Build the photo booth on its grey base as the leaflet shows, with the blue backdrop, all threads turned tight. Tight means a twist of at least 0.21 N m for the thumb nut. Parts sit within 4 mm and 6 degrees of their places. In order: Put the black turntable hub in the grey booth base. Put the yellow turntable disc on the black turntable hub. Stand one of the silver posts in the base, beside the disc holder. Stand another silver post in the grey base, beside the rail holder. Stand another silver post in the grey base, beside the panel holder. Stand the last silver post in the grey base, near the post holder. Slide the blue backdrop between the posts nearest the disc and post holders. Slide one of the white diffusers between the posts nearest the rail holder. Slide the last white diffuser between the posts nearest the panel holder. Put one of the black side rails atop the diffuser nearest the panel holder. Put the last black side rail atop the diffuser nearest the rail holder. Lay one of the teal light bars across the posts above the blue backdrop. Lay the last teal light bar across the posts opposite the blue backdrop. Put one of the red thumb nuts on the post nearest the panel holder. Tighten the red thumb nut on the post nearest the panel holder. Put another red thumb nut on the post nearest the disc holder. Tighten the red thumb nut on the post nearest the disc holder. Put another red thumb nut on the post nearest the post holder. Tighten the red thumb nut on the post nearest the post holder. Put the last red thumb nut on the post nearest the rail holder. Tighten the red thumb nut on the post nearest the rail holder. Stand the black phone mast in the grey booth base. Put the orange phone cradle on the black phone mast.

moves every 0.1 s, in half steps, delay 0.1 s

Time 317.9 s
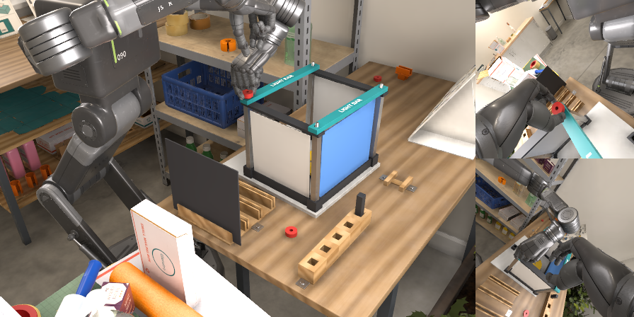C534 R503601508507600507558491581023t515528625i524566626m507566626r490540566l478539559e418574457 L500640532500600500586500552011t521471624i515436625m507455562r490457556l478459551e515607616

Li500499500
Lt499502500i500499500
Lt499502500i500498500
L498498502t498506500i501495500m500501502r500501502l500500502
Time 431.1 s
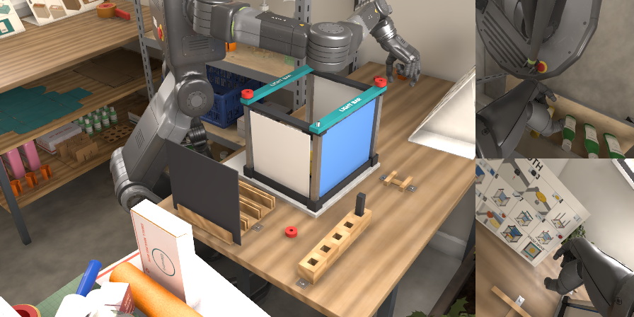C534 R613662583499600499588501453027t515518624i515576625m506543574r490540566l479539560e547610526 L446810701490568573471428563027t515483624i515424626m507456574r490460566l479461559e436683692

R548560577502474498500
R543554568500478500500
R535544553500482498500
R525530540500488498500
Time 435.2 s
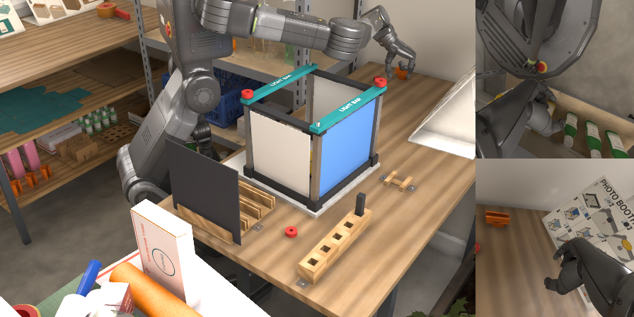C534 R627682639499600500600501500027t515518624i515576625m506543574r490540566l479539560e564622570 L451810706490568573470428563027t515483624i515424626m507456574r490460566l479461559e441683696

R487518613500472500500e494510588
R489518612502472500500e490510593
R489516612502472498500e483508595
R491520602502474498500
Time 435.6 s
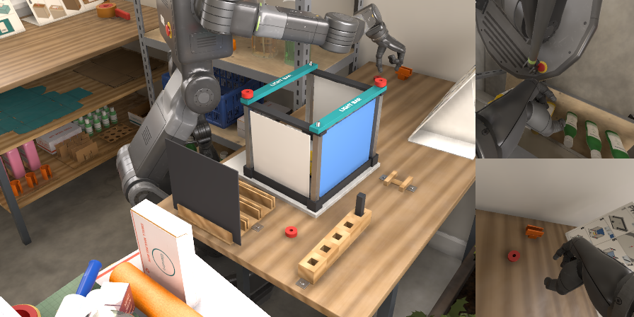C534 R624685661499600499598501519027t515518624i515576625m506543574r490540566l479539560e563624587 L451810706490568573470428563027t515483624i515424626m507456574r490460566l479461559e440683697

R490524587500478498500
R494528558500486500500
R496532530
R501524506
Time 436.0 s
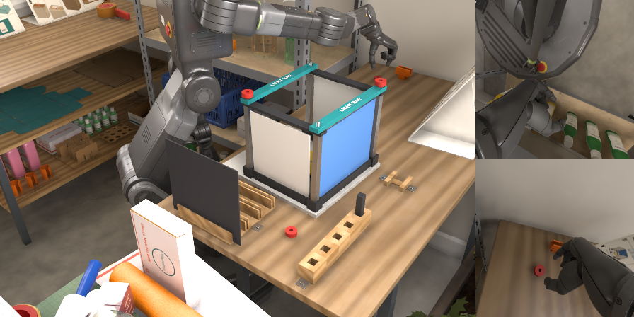C534 R623690679500600499594501534027t515518624i515576625m506543574r490540566l479539560e558626605 L451810706490568573470428563027t515483624i515424626m507456574r490460566l479461559e440683697

R500510500
hold
hold
hold
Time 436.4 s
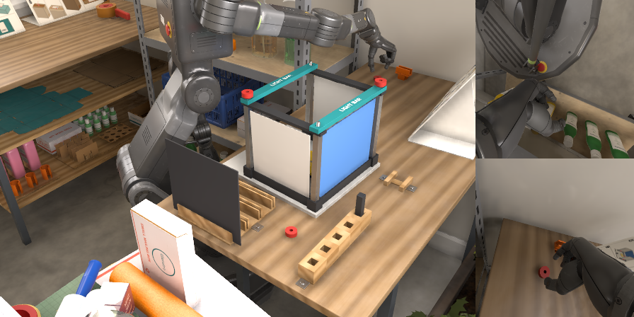C534 R623693680500600500594500534027t515518624i515576625m506543574r490540566l479539560e557628607 L451810706490568573470428563027t515483624i515424626m507456574r490460566l479461559e440683697

R500512498
R500526498
R498534498500500498500
R501534496t500503500i500497500
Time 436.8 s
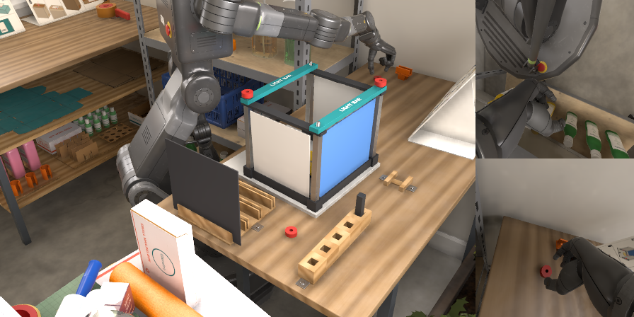C534 R623697680500600500594500534027t515518624i515576625m506543574r490540566l479539560e556629608 L451810706490568573470428563027t515483624i515424626m507456574r490460566l479461559e440683697

R501532496t500505500i500495500
R498528498502498500500
R498518498t500504500i500495500
Rt500503500i500495500
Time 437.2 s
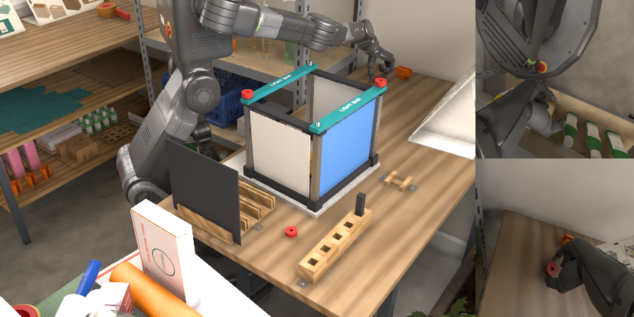C534 R622703680500600500594500535021t515522624i515572625m506543574r490540566l479539560e554632610 L451810706490568573470428563027t515483624i515424626m507456574r490460566l479461559e440683697

Rt500503500i500495500
Rt500503500i500495500
Rt500504500i500495500
Rt500504500i500495500
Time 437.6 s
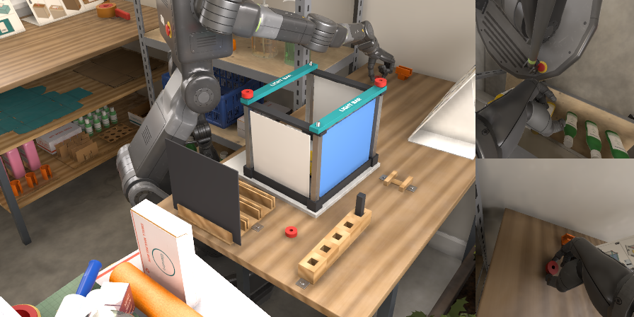C534 R622703680500600500594499535015t515525624i515567626m506543574r490540566l479539560e553632610 L451810706490568573470428563027t515483624i515424626m507456574r490460566l479461559e440683697

Rt500504499i500495498
Rt500509498i501490497m500500497r500500497l501501498
Rt501514496i502486495l501500497
Ri502487496m500500497r500500497l501500497
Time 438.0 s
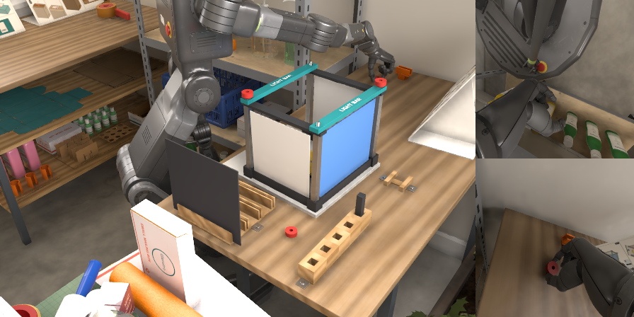C534 R622704680500600500594499535013t515526624i515565625m506543572r490540564l479539559e553632610 L451810706490568573470428563027t515483624i515424626m507456574r490460566l479461559e440683697

Rt501514496i502486496m500500497r500500497l501500497
Rm500500497r500500497
Rm500500497r500500497l500500498
R500486498m500500497r500500497l500500498
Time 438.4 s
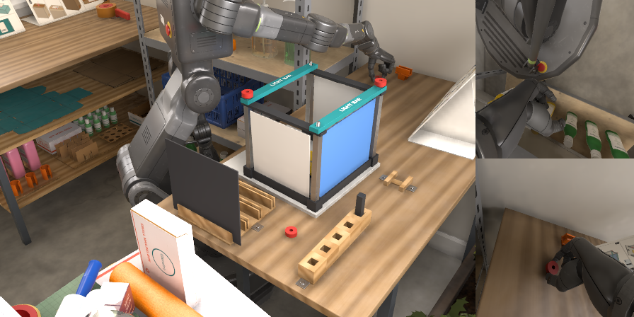C534 R622704679500600500594500535012t515527624i515565625m506544569r490540561l480539555e553632610 L451810706490568573470428563027t515483624i515424626m507456574r490460566l479461559e440683697

R499462496
R498442484500502500500m500500497r500501498l500501498
R491434464500506500500e540468429
R484434439500510500500
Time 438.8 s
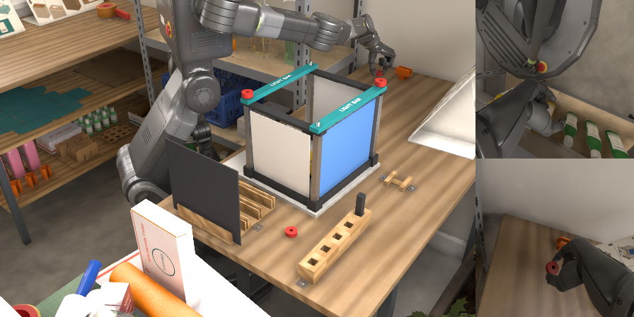C534 R622696678501600500594499534012t515527624i515565625m506544565r491540558l479540553e556630606 L451810706490568573470428563027t515483624i515424626m507456574r490460566l479461559e440683697

R476436420500512500500m500501498r499501499l500501499
R474440410500512502500
R474440406500512502500
R474438406500512502500r500501499l500501499
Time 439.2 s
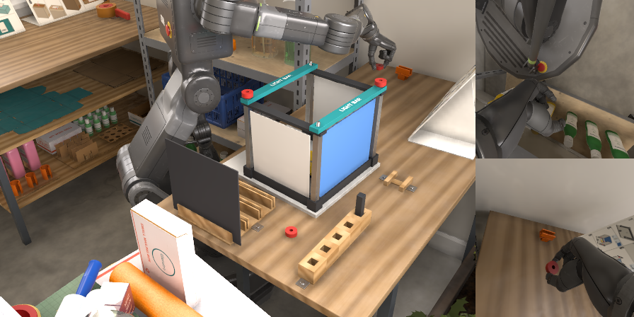C534 R618684663501600500596499526012t515527624i515565625m506545563r490541557l478541552e563625586 L451810706490568573470428563027t515483624i515424626m507456574r490460566l479461559e440683697

R474440406500512502500e505466404
R474440408500512502500
R474440406500514502500t500513497r500502499
R474442408500514502500
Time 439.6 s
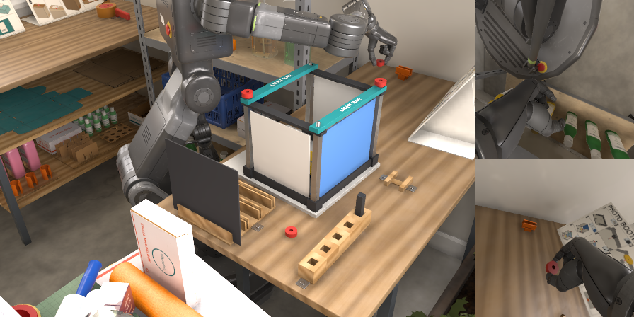C534 R612672645502600501598498518012t515527624i515565625m506545563r490542556l478542551e564619566 L451810706490568573470428563027t515483624i515424626m507456574r490460566l479461559e441683696

R474440406498514502500
R474438408498512502500
R474440408500512502500e474466420
R476440410500512502500e470466421
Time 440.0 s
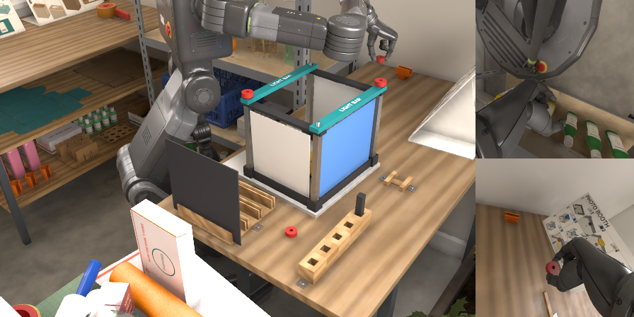C534 R607660626501600501600498509012t514527624i515564625m506545563r490543556l478542551e561614549 L451810706490568573470428563027t515483624i515424626m507456574r490460566l479461559e441683696

R474440408500514502500e466466423
R474440410500514502500
R474440408500514502500
R476440410498512502500
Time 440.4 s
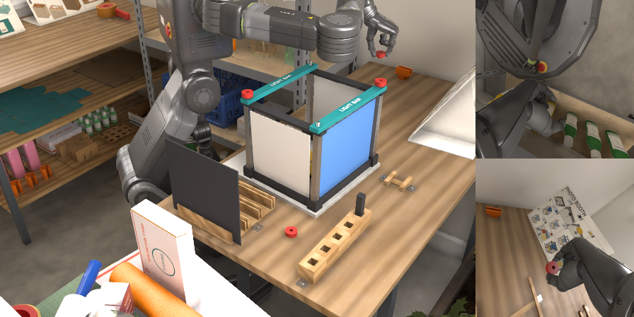C534 R602649608501600501600499500012t514527624i515564625m506545563r490543556l478542551e554607533 L451810706490568573470428563027t515483624i515424626m507456574r490460566l479461559e440683697

R476440408498512502500
R477442414500512502500
R478446420500512502500
R481456433500510502500
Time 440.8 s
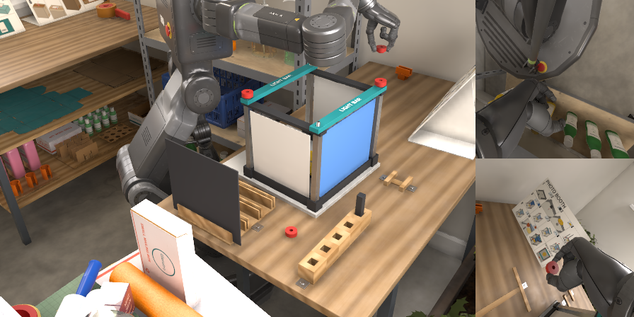C534 R596637590501600501600499491012t514527624i515564625m506545563r490543556l478542551e544603520 L451810706490568573470428563027t515483624i515424626m507456574r490460566l479461559e440683697

R486466452
R494478471500504500500
hold
R502496500498502502500
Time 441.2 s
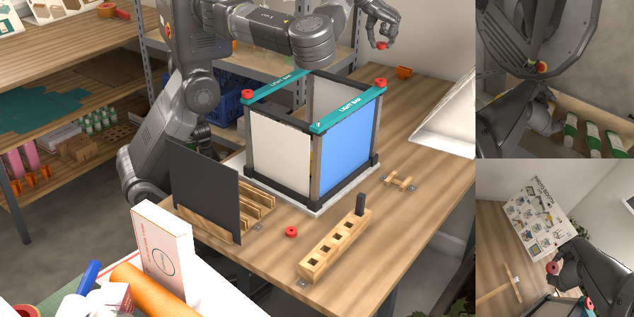C534 R594631581501600501599499487012t514527624i515564625m506545563r490543556l478542551e537602514 L451810706490568573470428563027t515483624i515424626m507456574r490460566l479461559e440683697

R501500504
hold
hold
hold
hold
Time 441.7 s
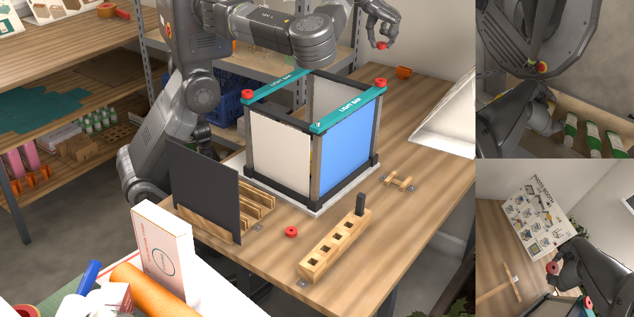C534 R594631581500600500599500487012t514527624i515564625m506545563r490543556l478542551e537601514 L451810706490568573470428563027t515483624i515424626m507456574r490460566l479461559e440683697

R503500504
hold
Rt502514497
hold
hold
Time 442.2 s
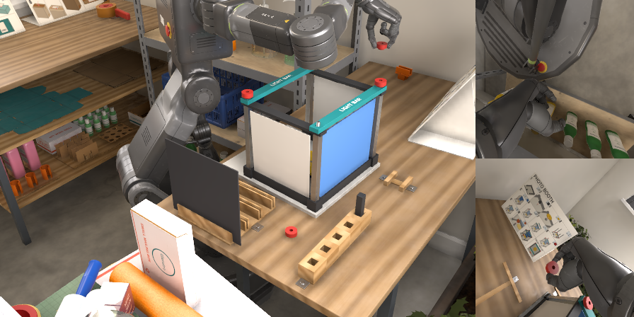C534 R594631581500600500599500487012t514527624i515564625m506545563r490543556l478542551e537601514 L451810706490568573470428563027t515483624i515424626m507456574r490460566l479461559e440683697

B498499500
B490496500
B480491500
B469487499
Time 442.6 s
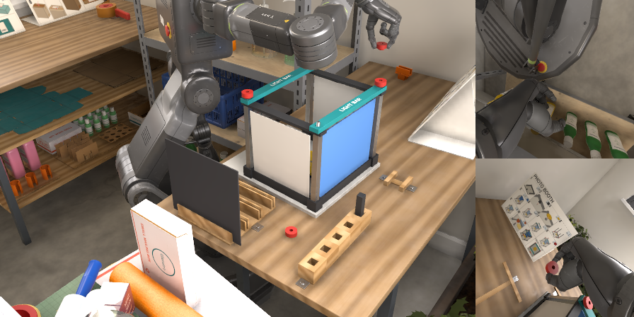C534 R594632580500600500599500487012t515527624i515564625m506545563r490543556l478542551e536601513 L450810705489568573470428563027t515483624i515424626m507456574r490460566l479461559e439683696

B459483499
R493496495502500498500 B450479499
B444477499
B440475498
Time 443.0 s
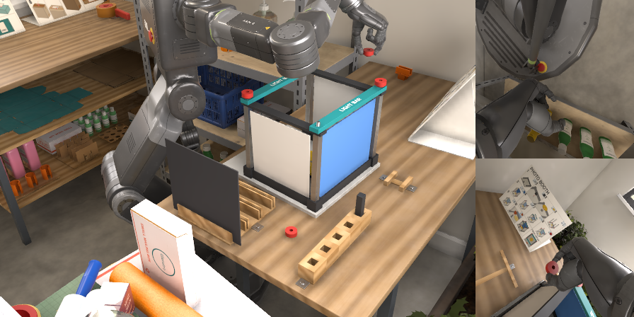C534 R580631568500600500599500487012t515527624i515564625m506545563r490543556l478542551e523601501 L437810693490568573470428563027t515483624i515424626m507456574r490460566l479461559e426683685

B439475498
B440474499
B442475499
B445477499
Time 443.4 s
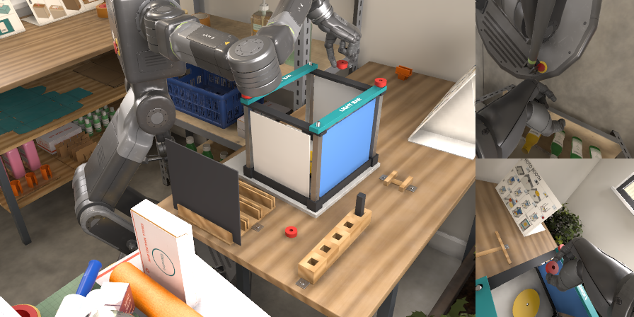C534 R559631549501600501599499486012t515527624i515564625m506545563r490543556l478542551e502602482 L417810675490568573470428563027t515483624i515424626m507456574r490460566l479461559e406683667

B452480499
B459483499
B468486499
B479491500
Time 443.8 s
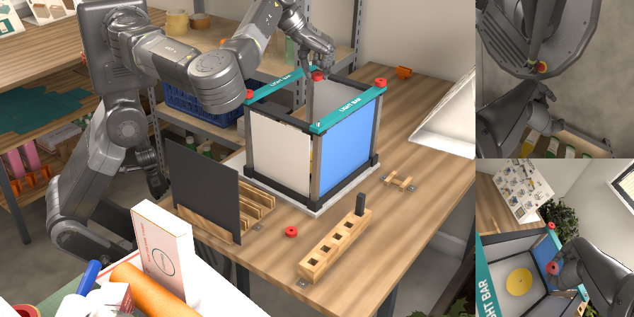C534 R542631533501600501599499486012t515527624i515564625m506545563r490543556l478542551e485602467 L400810660490568573470428563027t515483624i515424626m507456574r490460566l479461559e389683652

B490496500
hold
hold
hold
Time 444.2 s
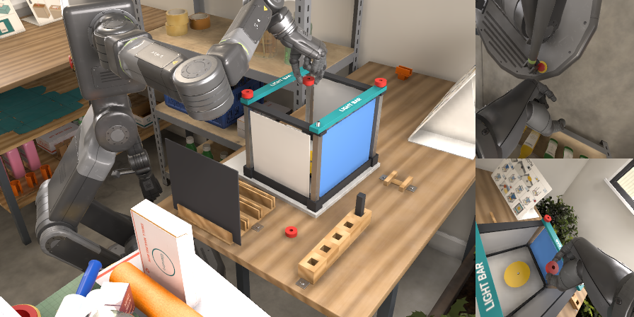C534 R538631529501600501599500486012t515527624i515564625m506545563r490543556l478542551e481602464 L395810656490568573471428563027t515483624i515424626m507456574r490460566l479461559e385683647

hold
hold
hold
R502498502
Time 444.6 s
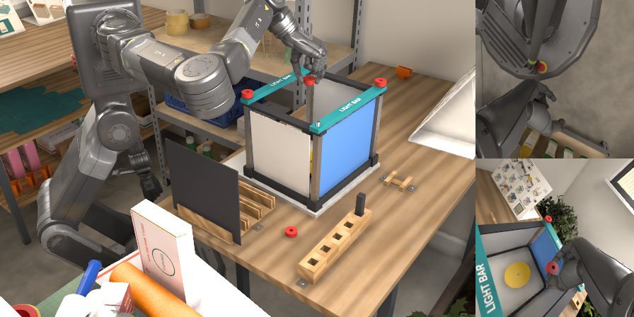C534 R538631530501600501599499486012t515527624i515564625m506545563r490543556l478542551e480602463 L396810656490568573471428563027t515483624i515424626m507456574r490460566l479461559e385683648

hold
hold
hold
R501500478500504500500
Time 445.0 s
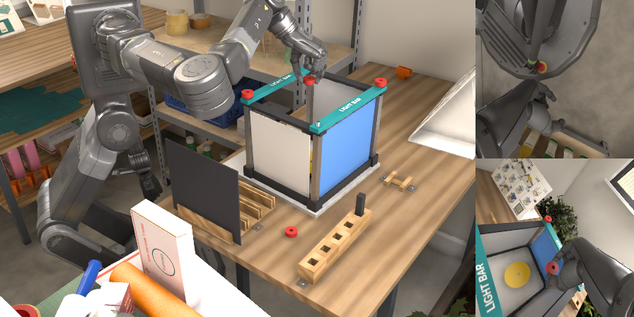C534 R538631530501600501599500486012t515527624i515564625m506545563r490543556l478542551e480601463 L396810656490568573471428563027t515483624i515424626m507456574r490460566l479461559e385683648

R503500450500508500500
R505500418500514500500
R507500404498516500500
R508500396498518500500
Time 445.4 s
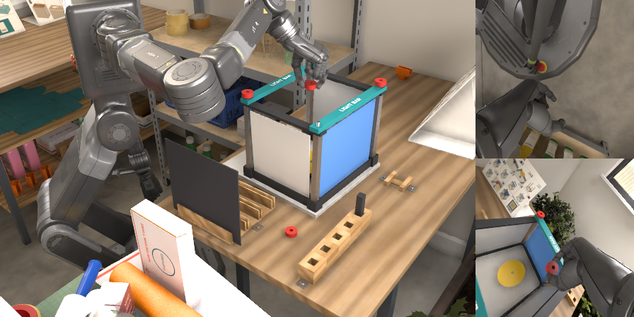C534 R538632521501600501598500481012t515527624i515564625m506545563r490543556l478542551e474602459 L396810656490568573471428563027t515483624i515424626m507456574r490460566l479461559e385683648

R507502400498518500500
R506504412500516500500t501514496i502488497
R505506430500514500500
R504514456
